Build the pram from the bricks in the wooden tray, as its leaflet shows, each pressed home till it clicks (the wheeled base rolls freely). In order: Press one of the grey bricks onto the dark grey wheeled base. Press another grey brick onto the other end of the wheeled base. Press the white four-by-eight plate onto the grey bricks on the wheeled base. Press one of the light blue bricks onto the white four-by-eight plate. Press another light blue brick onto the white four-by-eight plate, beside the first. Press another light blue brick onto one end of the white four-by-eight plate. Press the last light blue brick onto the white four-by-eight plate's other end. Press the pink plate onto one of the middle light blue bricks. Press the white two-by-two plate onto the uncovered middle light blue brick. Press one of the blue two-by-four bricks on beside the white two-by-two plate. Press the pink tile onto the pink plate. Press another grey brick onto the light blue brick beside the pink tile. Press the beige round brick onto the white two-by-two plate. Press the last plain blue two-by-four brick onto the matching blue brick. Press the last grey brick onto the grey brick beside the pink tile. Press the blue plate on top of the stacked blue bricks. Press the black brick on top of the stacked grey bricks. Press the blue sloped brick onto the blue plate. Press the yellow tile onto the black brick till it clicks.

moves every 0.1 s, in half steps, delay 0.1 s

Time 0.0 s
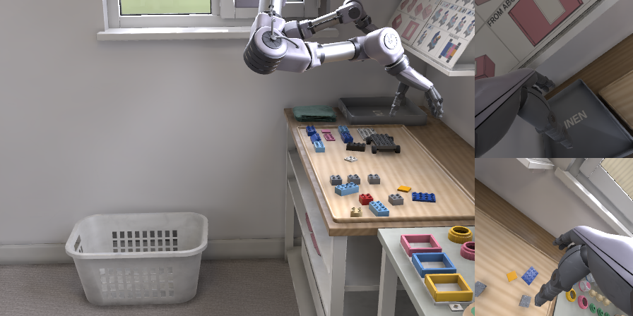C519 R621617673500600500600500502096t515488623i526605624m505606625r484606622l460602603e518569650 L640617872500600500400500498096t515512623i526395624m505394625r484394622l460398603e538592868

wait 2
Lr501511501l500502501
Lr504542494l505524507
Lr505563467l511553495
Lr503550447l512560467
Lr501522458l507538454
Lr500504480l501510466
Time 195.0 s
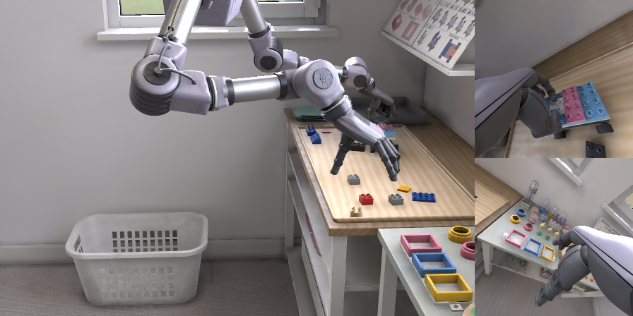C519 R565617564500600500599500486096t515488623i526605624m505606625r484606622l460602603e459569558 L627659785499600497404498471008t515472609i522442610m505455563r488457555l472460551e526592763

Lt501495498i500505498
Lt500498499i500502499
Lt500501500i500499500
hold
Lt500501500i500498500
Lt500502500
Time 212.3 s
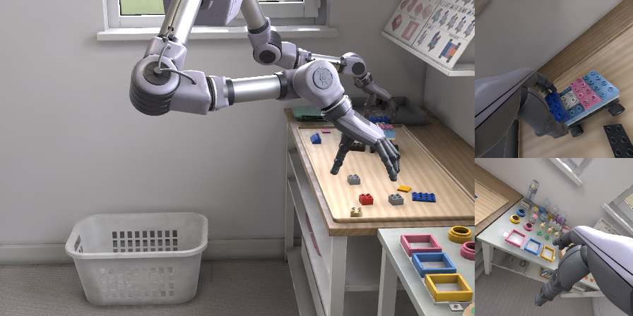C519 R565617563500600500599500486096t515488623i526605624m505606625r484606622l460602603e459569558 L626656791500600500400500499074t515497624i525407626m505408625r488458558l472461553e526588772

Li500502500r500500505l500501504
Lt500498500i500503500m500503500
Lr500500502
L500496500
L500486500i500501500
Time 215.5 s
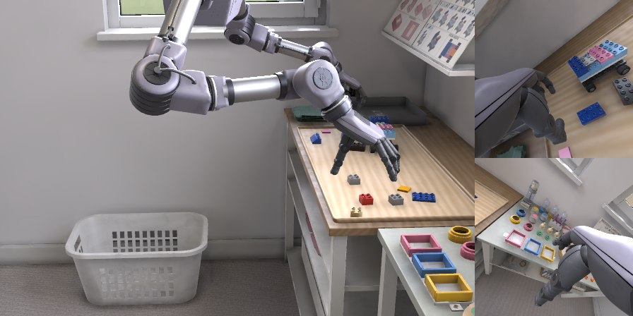C519 R565617563500600500599500486096t515488623i526605624m505606625r484606622l460602603e459569558 L601651815500600500400500491032t515486612i524421613m505456575r489460566l473463559e502574796

L440546557500494500500t500501499i500499499m500500499r500499500
L450550546500496500500t500500498i500501498m500501500r500500501
L467546530500496500500t500500498i500501499m500500501r500500501
L486534515t500497499
L496520504t500491498i499507498m500500499r500500498
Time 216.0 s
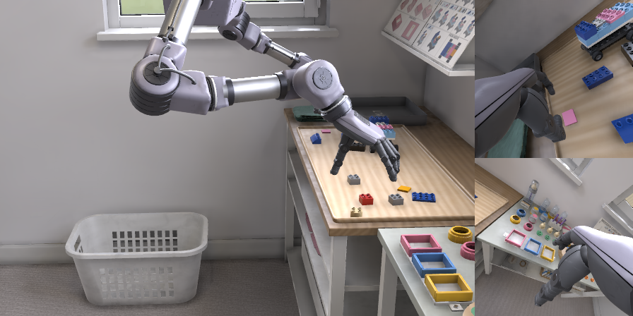C519 R565617564500600500599500486096t515488623i526605624m505606625r484606622l460602603e459569558 L587663829500600500401500486026t516482609i523426610m505457574r489460566l473463559e499573797

Lt500499500i500501500m500500499r500500499
hold
L500500500m500500501r500500501
hold
hold
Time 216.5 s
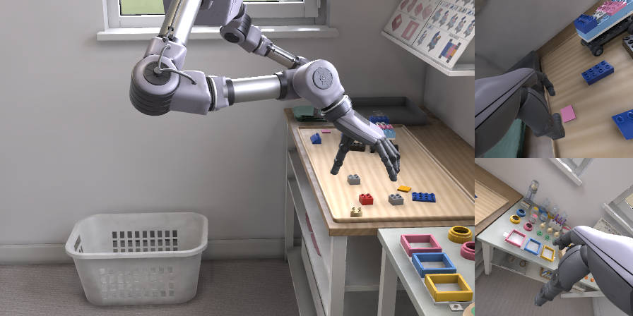C519 R565617563500600500599500486096t515488623i526605624m505606625r484606622l460602603e459569558 L586666829500600500401500486023t516480608i523428610m505457574r489460566l473463559e500574796

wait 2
L497516501500496500500
L495532502500492500500
L496548498500492500500
L500552500
L500546500
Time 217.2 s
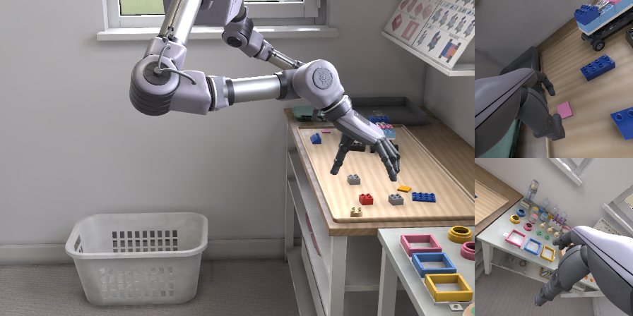C519 R565617563500600500599500486096t515488623i526605624m505606625r484606622l460602603e459569558 L585672829500600500402500482023t516480608i523428610m505457575r489460566l473463559e503578792

L500532500
L500516500
hold
L499500502
hold
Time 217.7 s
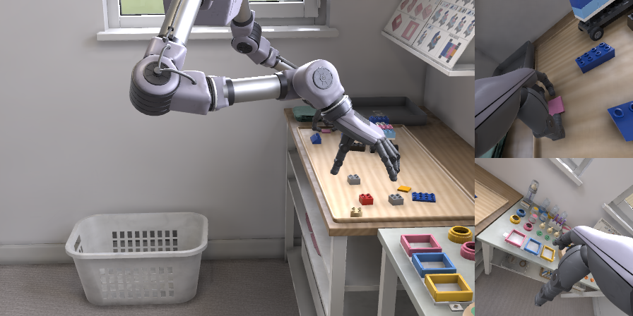C519 R565617563500600500599500486096t515488623i526605624m505606625r484606622l460602603e459569558 L585679829500600500402500481023t516480608i523428610m505457575r489460566l473463559e509582787

Lt500497500i500502500
Lt500494500i500505500
hold
Li500505500
Li500505500
hold
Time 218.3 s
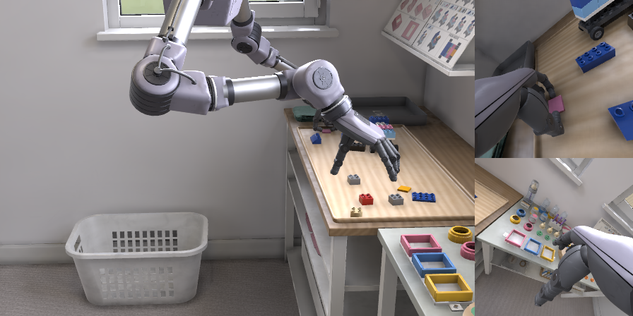C519 R565617563500600500599500486096t515488623i526605624m505606625r484606622l460602603e459569558 L585679829500600500402500481015t516475608i523433610m505457575r489460566l473463559e509582787

Lt500499499i500504498m500500499
Lm500500498r500500498l500500499
L500502500t501495498i500505498m500500497
Lr500500497l500500498
Lt500494498i499506498m500500498l500499498
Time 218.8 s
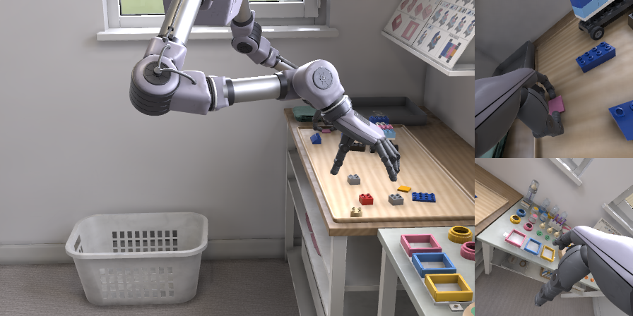C519 R565617564500600500599500486096t515488623i526605624m505606625r484606622l460602603e459569558 L585679829500600500402500481015t516475608i523435609m505457572r489460564l473463558e509582787

Lt500493498i499507498m500500498r500499498
Lm500500498l500499499
L498500499t500492497i499508497m500500498r500499498l500500499
L498494499t501491497
L500484500i499509496m500500498r500500498l500500498
L503468499t501489496i499511495
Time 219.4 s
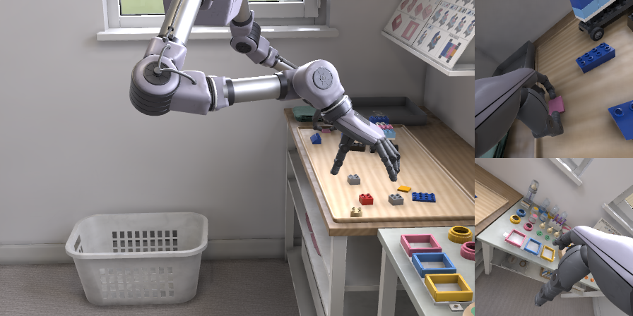C519 R565617563500600500599500486096t515488623i526605624m505606625r484606622l460602603e459569558 L585678829500600500402500481014t515475609i523435610m505457569r488459561l473462556e508582788

L505454494m500499498
L514438482t501488496i499512495m500499498r500500499l500499499
L525426468t502487495i499513494r500499498l500499499
L537428454t502486495m500500498l500499498
L545436442i499514493m500500498r500499498
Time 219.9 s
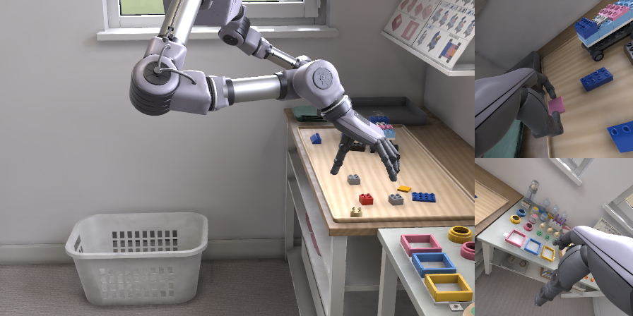C519 R565617564500600500599500486096t515488623i526605624m505606625r484606622l460602603e459569558 L589662824499600501402500481015t515475609i522435610m505456566r488458559l472461553e499576794

L551448434m500500498
L554456429i499513493r500499498l500500499
L559464424t502487495m500499499
L559474424i499512494m500499499l500499499
L562482422t502488495
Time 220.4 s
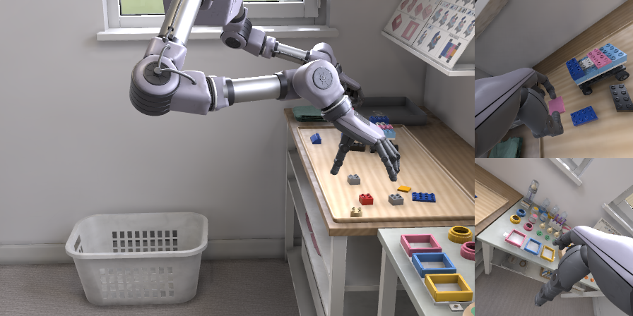C519 R565617564500600500599500486096t515488623i526605624m505606625r484606622l460602603e459569558 L603650806500600500402500481015t515475609i522435610m505455564r488457556l472460551e501578792

L562488422
L560494421
L560502421
L556514430
L549522439
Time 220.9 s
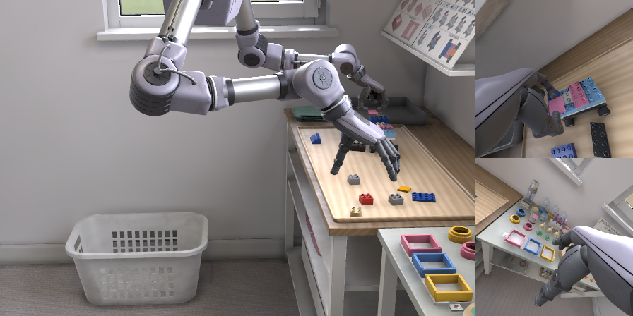C519 R565617563500600500599500486096t515488623i526605624m505606625r484606622l460602603e459569558 L620648785500600500402500481015t515475609i522435610m505455563r488457556l472459551e514591773

L533528456
L517528475
L505518491
hold
hold
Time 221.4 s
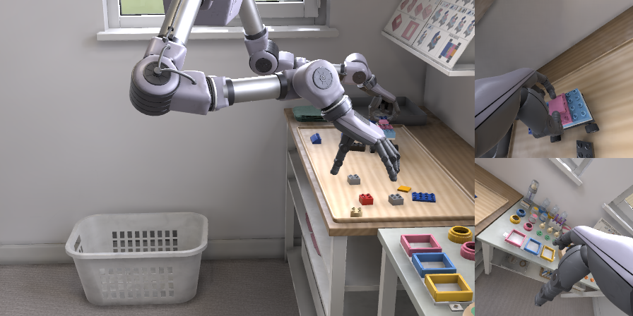C519 R565617563500600500599500486096t515488623i526605624m505606625r484606622l460602603e459569558 L626654777500600500402500481015t515475609i522435610m505455563r488457556l472459551e523594761

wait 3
L500504500499500497500
L500510500498500495500
L500510500
L500508500
L500506500
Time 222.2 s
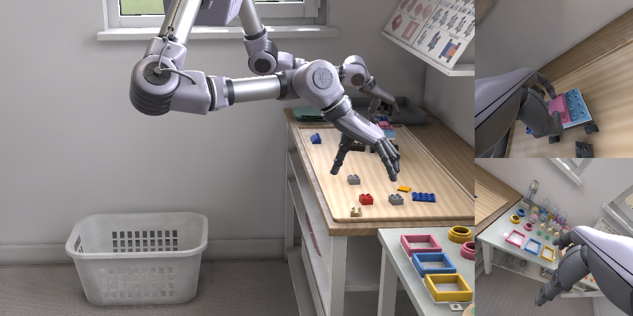C519 R565617563500600500599500486096t515488623i526605624m505606625r484606622l460602603e459569558 L626656777502600499402502481015t515475609i522435610m505455563r488457556l472459551e522594761

L500508500
L500508500
L503506499
L496512498
L493518496
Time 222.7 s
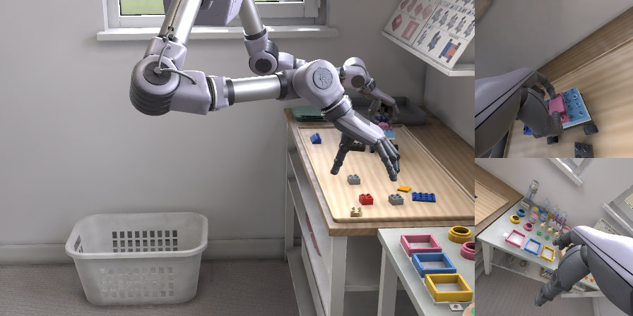C519 R565617564500600500599500486096t515488623i526605624m505606625r484606622l460602603e459569558 L626657777502600499402502481015t515475609i522435610m505455563r488457556l472459551e522594760

L491524495499500502500
L488526496498500504500t502486495i499514493
L487526498t502485495i499515492
L488522496t502482494i498518491
L494512499i498519491
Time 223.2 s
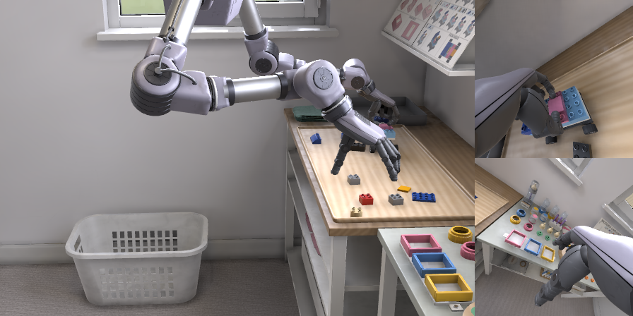C519 R565617564500600500599500486096t515488623i526605624m505606625r484606622l460602603e459569558 L626658776502600499402502482015t515475608i523434609m505455563r488457556l472459551e522595760

L499500502500498500500t502481493i498520490
L501498503
L502500501501500498500t503483493i499517491m500500499
Lt502485494i499515492
L500500500t502486495i499514493
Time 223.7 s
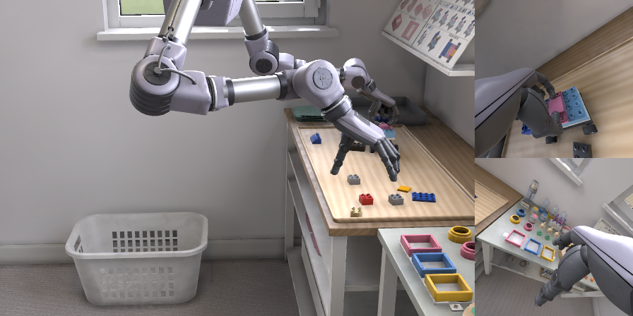C519 R565617564500600500599500486096t515488623i526605624m505606625r484606622l460602603e459569558 L626658777502600499402502481015t515475609i522435610m505455563r488457556l472459551e523595760

Lt501490497i499511495
Lt501496499i500504499
Lt500501500i500499500
hold
Lt500502500i500498500
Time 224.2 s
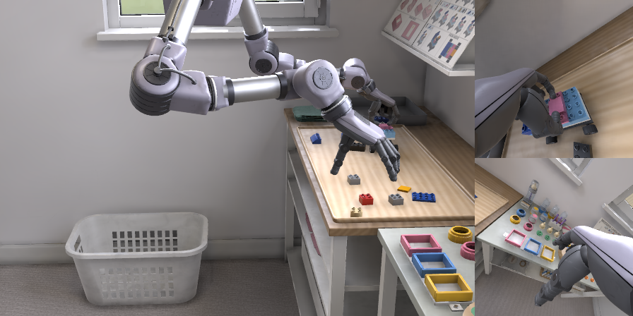C519 R565617563500600500599500486096t515488623i526605624m505606625r484606622l460602603e459569558 L626658777502600499402502481016t515476609i522435610m505455562r488457556l472459551e522594760

hold
Lt500504500i500497500
Lt500508500i501492499m500501504r500501503l500501502
Lt501509500m500501506r500502506l501502505
Lt501507500r500503507l501502506
Lt501504500m500500506r500502506l500502505
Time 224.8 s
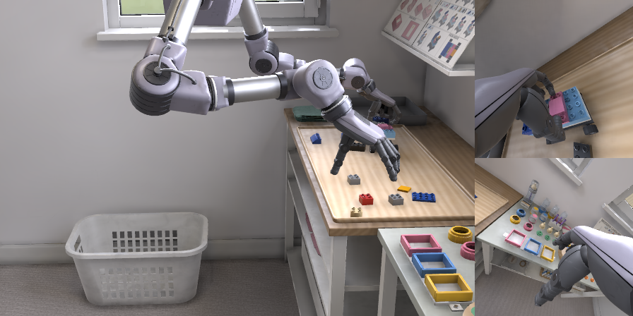C519 R565617563500600500599500486096t515488623i526605624m505606625r484606622l460602603e459569558 L626658777502600499402502481028t515485608i523426610m505456567r488459560l473461554e522594760

Lm500500505r500501504l500501503
Lm500501505l500500502
Lt500500499
Lr500500501l500500501
L500500500t500499499m500500501
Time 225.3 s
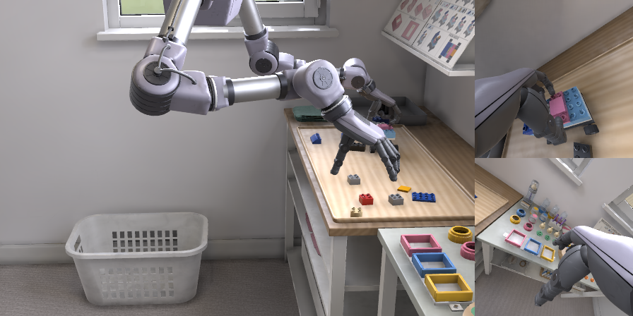C519 R565617563500600500599500486096t515488623i526605624m505606625r484606622l460602603e459569558 L626658777502600499402502481030t516486609i523426610m505457574r489460565l473462559e523594760

L500496500
L500488500t499499500
L500480500t499498500
L500474500t500497500
L500472500
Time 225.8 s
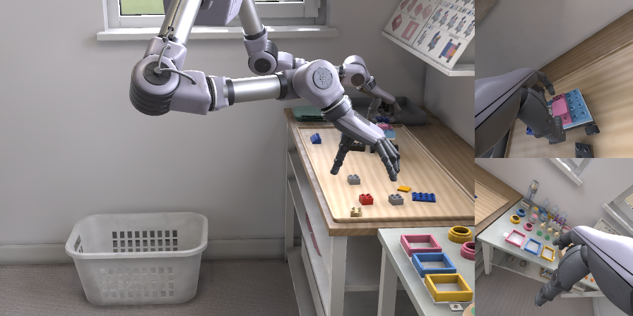C519 R565617563500600500599500486096t515488623i526605624m505606625r484606622l460602603e459569558 L626655777502600499402502481028t515484608i523426610m505457574r489460566l473462559e522594761

L500482500
hold
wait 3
Lt500502504i500497505m500500504
Lt499509512i501487514m500495523
Lt499520515i502476515m500472544
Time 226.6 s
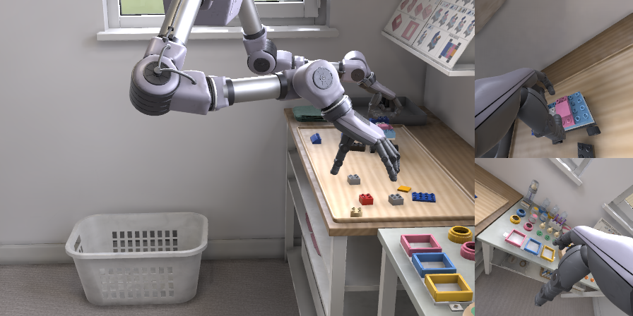C519 R565617563500600500599500486096t515488623i526605624m505606625r484606622l460602603e459569558 L626651776502600499402502481026t516482609i523425611m505457575r489460566l473462559e521594762

Lt500525510i502477508m500448543
Lt500520503i501484500m500445525
Lm500463507
Lt500505499m500484500
Li500499500
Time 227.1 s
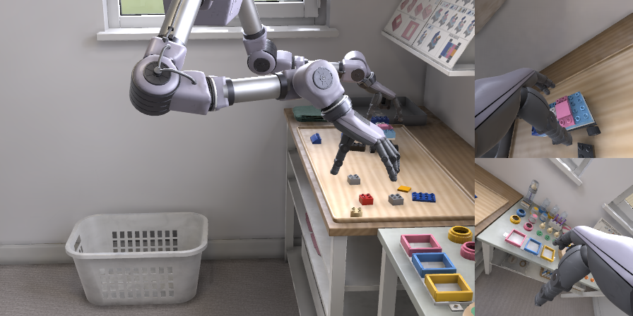C519 R565617563500600500599500486096t515488623i526605624m505606625r484606622l460602603e459569558 L626651776502600499402502481096t515510623i526395624m505399626r489460566l473462559e521594762

Lm500498500
hold
hold
hold
B499498496
B494491485
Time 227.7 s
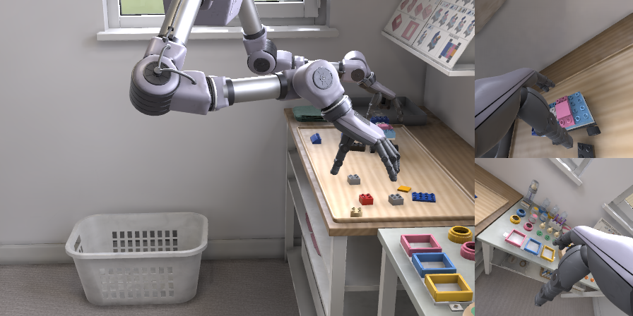C519 R565617563500600500599500486096t515488623i526605624m505606625r484606622l460602603e459569558 L626651776502600499402502481096t515512623i526394624m505393625r489460566l473462559e521594762

B486482469
B478473452
B473468441
L498500499 B471465435
B470464434
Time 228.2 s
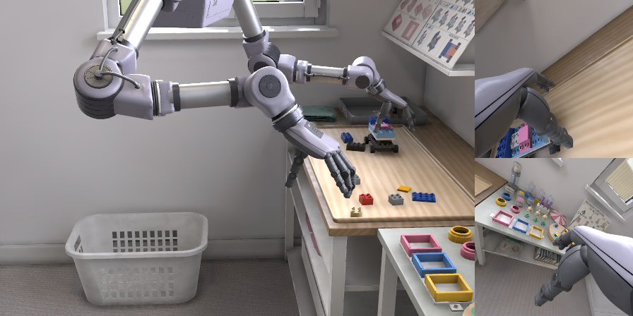C519 R534617541500600500596500470096t515488623i526605624m505606625r484606622l460602603e433569553 L628651742502600498400502497096t515512623i526394624m505393625r489460566l473462559e522594747

B472467439
B477472449
B484480463
B492489480
hold
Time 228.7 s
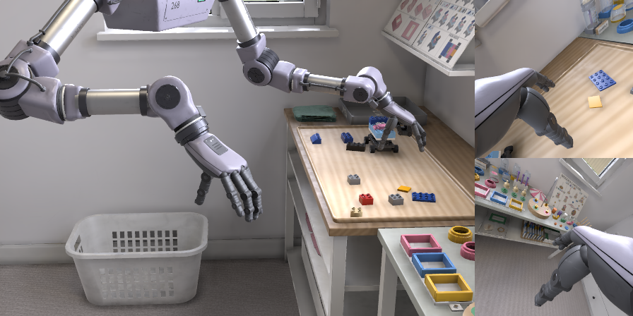C519 R492617521500600500588500453096t515488623i526605624m505606625r484606622l460602603e392569552 L622652701502600498401502515096t515512623i526394624m505393625r489460566l473462559e519594724

hold
hold
hold
hold
hold
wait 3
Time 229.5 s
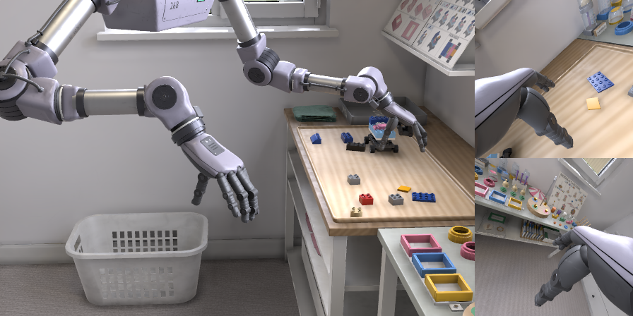C519 R492617521500600500588500453096t515488623i526605624m505606625r484606622l460602603e391569552 L623651701502600498401502516096t515512623i526394624m505393625r489460566l473462559e519594723

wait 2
L496494482500496500500t500492502i499506501m500503500
L490488461500492500500t500488502i499510501m500507500
L482494437502486501500t500486501i499512501m500510500
L479506422502482501500t500488500i499510500m500511500
L475514407501480503500t500490500i499510500m500511500
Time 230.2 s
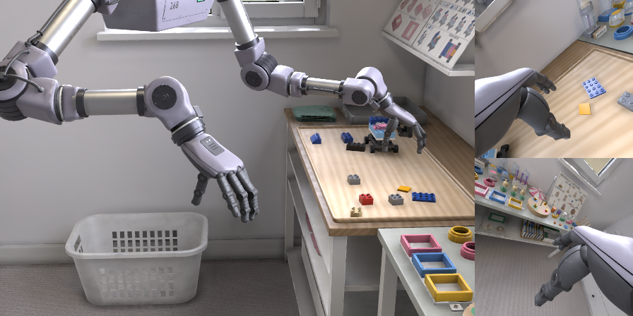C519 R492617522500600500588500453096t515488623i526605624m505606625r484606622l460602603e391569552 L620650691502600499400502508080t515499625i525406626m505402625r489460566l473462559e517596717

L475520407501478503500t500490500i499510500m500511500
L476526405502478501500i499511500m500510500
L475534411502480501500t500495500i499510500m500510500
L478542419500482500500t500497500i500504500m500505500
L482546433500486500500t500497500i500503500m500505500
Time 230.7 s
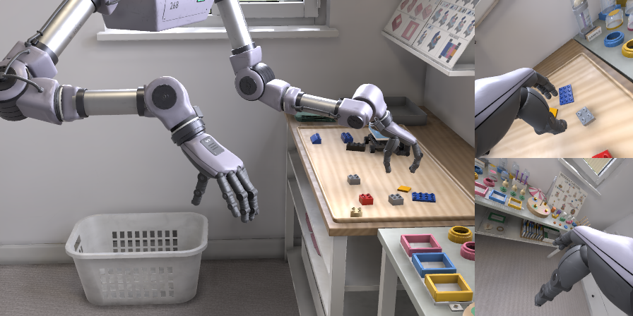C519 R492617521500600500588500453096t515488623i526605624m505606625r484606622l460602603e391569552 L613657667500600500401500488052t515487625i523422626m505419625r489460566l473462559e513598693

L488542458500490500500t500497500m500504500
L495534479t500501500i500501500m500501500
L498520495t500493499i500504499m500504499r500500499l500500499
Lt500499500i500500499m500501500r500499500l500500501
Lt500497500i500501500m500502500r500499500l500500501
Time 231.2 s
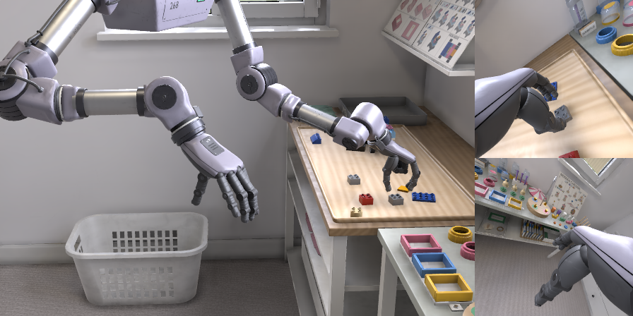C519 R492617521500600500588500453096t515488623i526605624m505606625r484606622l460602603e391569552 L611665659500600500402500482043t515483624i523425625m505423625r489460566l473462559e514596683

L500500500t500501500i500498500r500500501
hold
Li500499500
Lm500499500
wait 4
L501500503
hold
hold
Ll500500499
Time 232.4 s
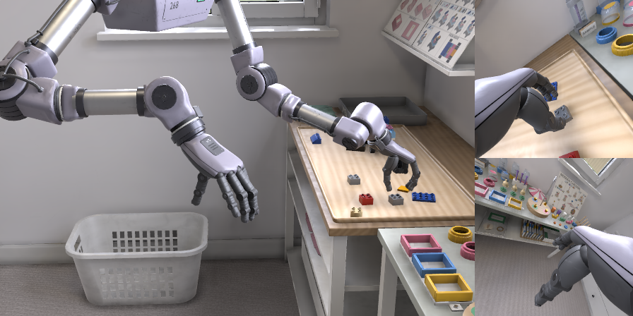C519 R492617521500600500588500453096t515488623i526605624m505606625r484606622l460602603e391569552 L611665659500600500402500482044t515483624i523424625m505423625r489460567l473462560e514597684

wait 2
L497508505502498501500
L493518510
L494528508
L496534504
L500528500
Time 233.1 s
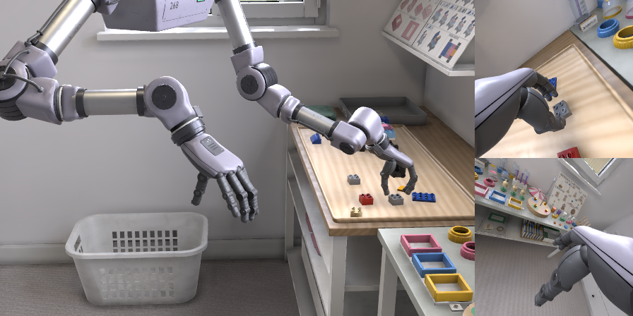C519 R492617521500600500588500453096t515488623i526605624m505606625r484606622l460602603e391569552 L610670660500600500402500482044t515483624i523424625m505423625r489460567l473462559e514597684

L500520500
hold
hold
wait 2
Lt500498500i500501500m500502500
Lt500495500i500504500m500505500
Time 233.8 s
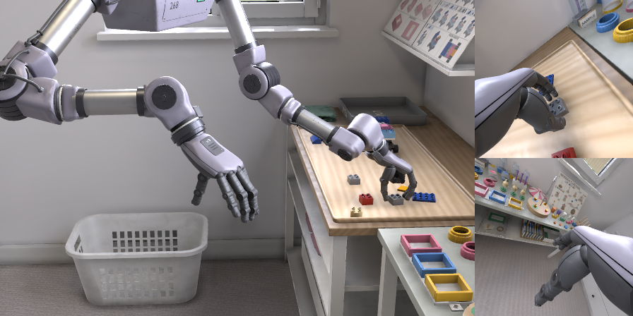C519 R492617521500600500588500453096t515488623i526605624m505606625r484606622l460602603e391569552 L610674661500600500402500482044t515483624i523424625m505423625r489460567l473462559e516596684

Lm500505500
Lt500496500i500504500m500505500
Lt500496500i500504500m500505500
Li500504500m500505500
Lt500496500i500504500m500505500
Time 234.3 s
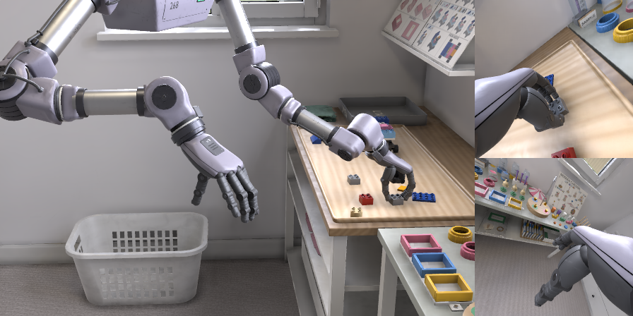C519 R492617521500600500588500453096t515488623i526605624m505606625r484606622l460602603e391569552 L610674661500600500402500482031t515477624i523430625m505431625r489460567l473462559e516596684

Lt500501500i500504500m500501500
Li500504500m500499500
Lt500491498i500502499m500505498r500500499
Lt502474492i499509497m500512495r500500497l500500498
Lt504461485i499516495m500519492
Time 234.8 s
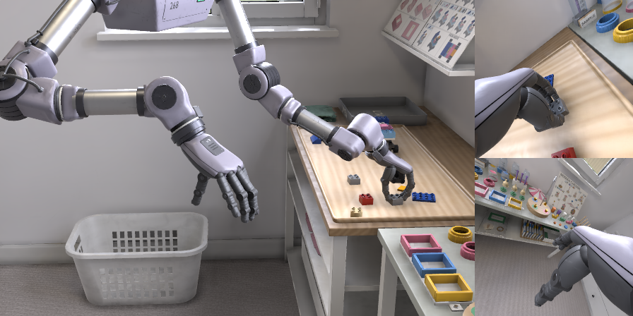C519 R492617521500600500588500453096t515488623i526605624m505606625r484606622l460602603e391569552 L610674661500600500402500482028t515476624i522433625m505433625r489460566l473462559e516596684

L501498503t505460483i498519494m500520491r500500497l500500497
L504480511m500521491r500500497
L503458524i498520493r500500497l500500498
L506448550500502500500r500500497l500500498
L510448577500504500500r500500497l500500498
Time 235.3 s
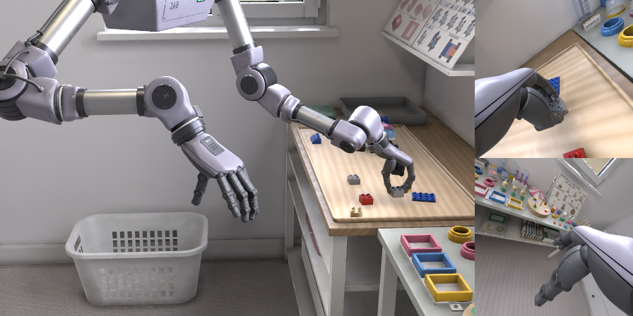C519 R492617521500600500588500453096t515488623i526605624m505606625r484606622l460602603e391569552 L611667664500600500402500482025t515473624i522433625m505433625r489460561l473462555e514597686

L514452597500504500500
L514458601499504502500t505461482r500499497l500499498
L513466603499506502500
L516468607500506500500
L515472608502504501500r500499499l500499499
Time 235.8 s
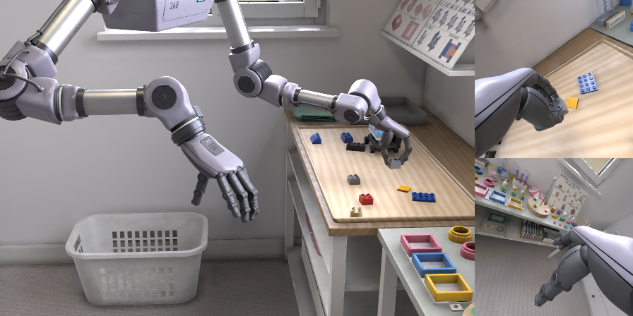C519 R492617521500600500588500453096t515488623i526605624m505606625r484606622l460602603e390569552 L614656690500600500401500486025t515473624i522433625m505433625r488459557l473461553e512599707

L515476608502504501500
L515478608500506500500
L515480608500506500500r500499499l500499499
L516482609500504500500
L516486607500504500500
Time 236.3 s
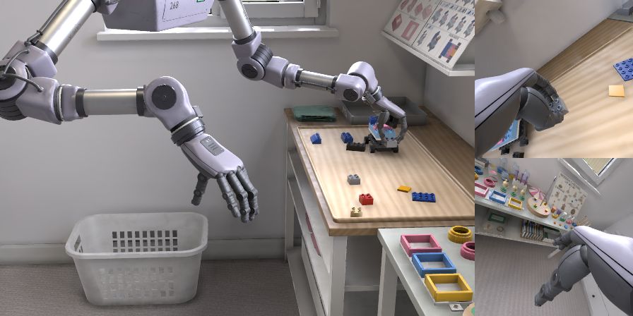C519 R492617521500600500588500453096t515488623i526605624m505606625r484606622l460602603e390569552 L618650720500600500400500491025t515473624i522433625m505433625r488457556l472460551e515592733

L514488610500504500500
L515488613500506500500
L514490610500506500500
L515494608500504500500
L514500606500504500500
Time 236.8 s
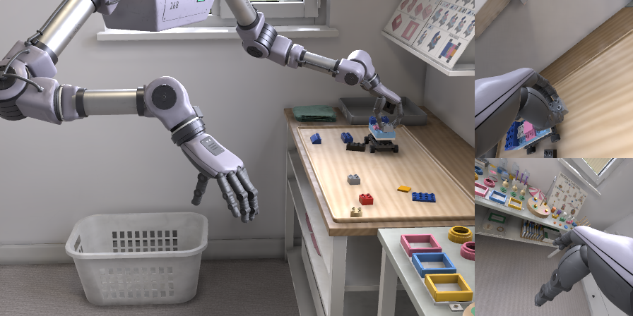C519 R492617521500600500588500453096t515488623i526605624m505606625r484606622l460602603e390569552 L622647749499600500400499496025t515473624i522433625m505433625r488457555l472460551e519579753

L514504597501504498500
L510510573501504498500
L506516546
L502512519
hold
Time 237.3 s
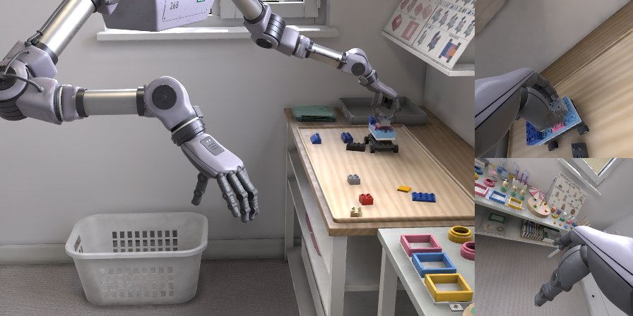C519 R492617521500600500588500453096t515488623i526605624m505606625r484606622l460602603e391569552 L625649769500600500400500499025t515473624i522433625m505433625r488457555l472460551e525572756

hold
L500500500
hold
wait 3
L503500490500502496500
L502502483499504493500
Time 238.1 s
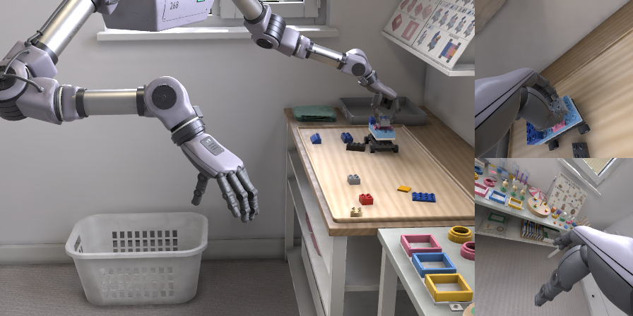C519 R492617521500600500588500453096t515488623i526605624m505606625r484606622l460602603e391569552 L625649769500600500400500499025t515473624i522433625m505433625r488457555l472460551e526572756

L500510487500504496500
L500516496
L503514499
L501510503
L501506503
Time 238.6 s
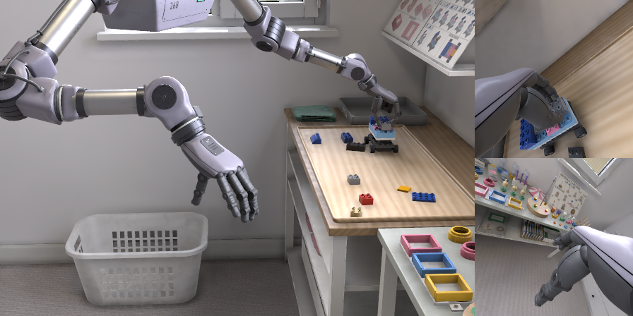C519 R492617521500600500588500453096t515488623i526605624m505606625r484606622l460602603e391569552 L626652767503600500400503501025t515473624i522433625m505433625r488457555l472460551e525574754

L498504504
L499504502t506462483m500521490
L501506503
L502506501
L502506501
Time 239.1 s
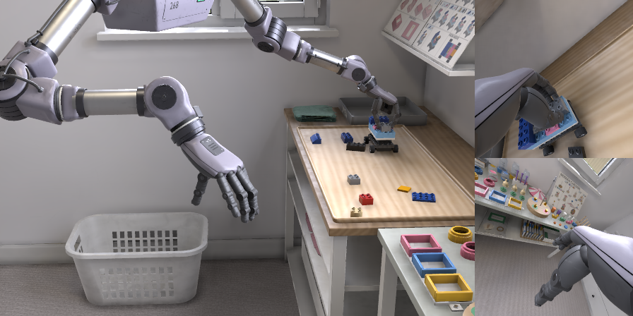C519 R492617521500600500588500453096t515488623i526605624m505606625r484606622l460602603e391569552 L626654767503600500400503501025t515473624i522433625m505433625r488457555l472460551e526575753

L498512499
L493518496
L489524495499500502500
L488526494
hold
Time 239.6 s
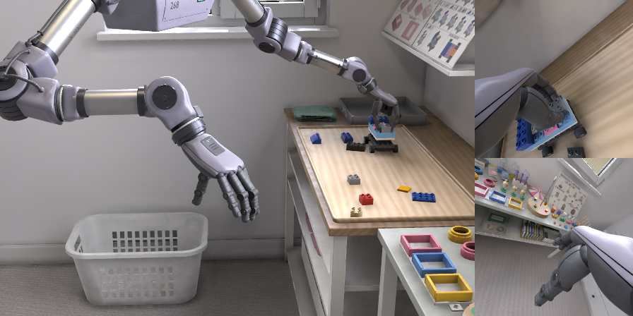C519 R492617522500600500588500453096t515488623i526605624m505606625r484606622l460602603e391569552 L626655767504600500400504502025t515473624i522433625m505434625r488457555l472460551e527575752

L488522496t504461482m500520491
L493512501
L499500502500500500500
L499500502
L500500500
